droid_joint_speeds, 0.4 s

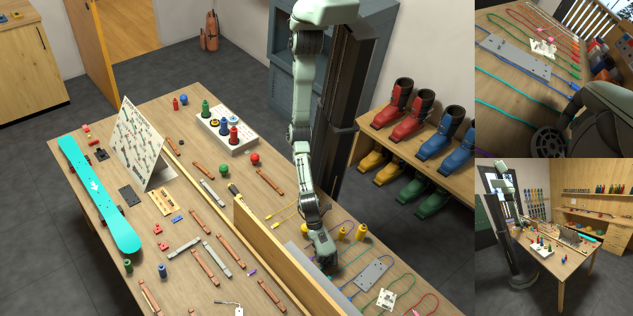R joints -80 10 75 19 -52 -32, 106 557 839, 0 1 -100, -26 97 1, 31, tips 21 22 132, 22 90 131, 8 54 76, -14 51 67. Torso joints 812. Base. Camera 622 1339 2298, -14 -69 -71, -98 19 0

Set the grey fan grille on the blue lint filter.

[0.01, -0.01, 0.07, -0.01, -0.05, 0.01, 0.87, 0.000, 0.000, 0.000, 0.000, 0.000, 0.000, 0.000, 0.000, 0.000, 0.000, 0.000, 0.000, 0.000, 0.000, 0.000, 0.000]
